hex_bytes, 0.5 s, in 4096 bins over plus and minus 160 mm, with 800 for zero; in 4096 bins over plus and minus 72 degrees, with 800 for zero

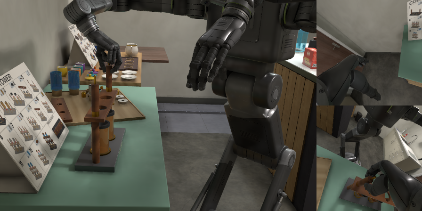R -164 274 1212, 0 100 0, 99 0 -13, 13, tips 14 33 123, 24 61 124, 6 61 124, -10 40 63, -21 39 56. L 120 183 753, 0 100 0, 69 0 72, 96, tips 15 12 123, 21 -106 124, 4 -106 125, -13 -107 122, -28 -104 102. Base. Camera 528, 1 31 95, 100 -4 0

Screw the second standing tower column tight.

8047FF809805808DD0FFF7FD7988477FF82181980282682380380B7C97F880A7DB8048057FD800800800000800800800800800800800800800800800800800800800800800800
